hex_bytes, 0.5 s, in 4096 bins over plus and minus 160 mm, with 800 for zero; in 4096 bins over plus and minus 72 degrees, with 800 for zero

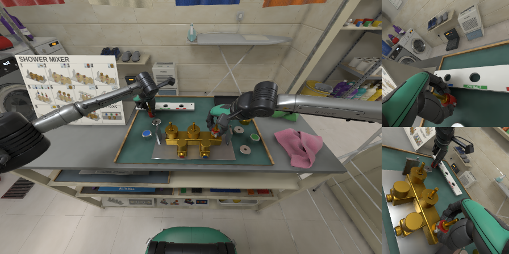R 95 366 320, 0 100 0, -56 0 83, 22, tips 16 29 124, 24 66 125, 6 66 125, -10 40 60, -21 40 54. L -197 411 485, 0 100 0, 60 0 -80, 22, tips 16 -29 124, 24 -65 125, 6 -67 125, -10 -40 63, -21 -39 57. Base. Head 1 39. Camera 450, 0 74 68, 100 0 0

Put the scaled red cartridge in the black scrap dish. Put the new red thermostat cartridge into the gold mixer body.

7FB801701800800800EBC8008008008008008008008008007F58177D87FA80F7E4800800800800800800EAC7F783C81D8037EA80C8087F380B8028027CF8027FF7D2800800800800800
